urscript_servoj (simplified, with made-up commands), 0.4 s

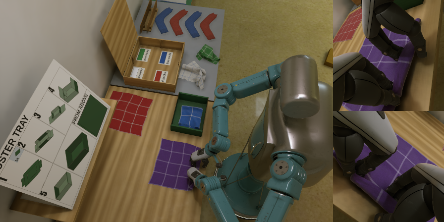R joints 69 -10 -89 90 33 -90 96, 380 167 24, -22 14 -97, 98 6 -21, 21, tips 15 29 124, 21 65 125, 4 65 125. L joints 51 74 -68 130 52 -49 23, 393 248 26, -7 5 -100, -78 62 9, 0, tips 15 -43 126, 22 -52 126, 6 -50 126. Torso joints 251. Base. Camera 437 618 1256, 13 -50 -85, -97 -25 0
right: servoj([1.1993, -0.1695, -1.5501, 1.5656, 0.5840, -1.5676, 1.6827])
right: rq_move(200)
right: set_thumb([0.015, 0.029, 0.124])
right: set_index([0.021, 0.065, 0.125])
right: set_middle([0.004, 0.065, 0.125])
left: servoj([0.8897, 1.2965, -1.1822, 2.2692, 0.9071, -0.8496, 0.3971])
left: rq_move(255)
left: set_thumb([0.015, -0.043, 0.126])
left: set_index([0.022, -0.052, 0.126])
left: set_middle([0.006, -0.050, 0.126])
set_torso([0.251])
set_base([0.000, 0.000, 0.0000])

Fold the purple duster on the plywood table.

right: servoj([1.2052, -0.1766, -1.5661, 1.5807, 0.5892, -1.6197, 1.6821])
left: servoj([0.8892, 1.2970, -1.1821, 2.2696, 0.9061, -0.8488, 0.3983])
left: set_thumb([0.019, -0.077, 0.110])
left: set_index([0.019, -0.029, 0.115])
left: set_middle([0.005, -0.038, 0.119])
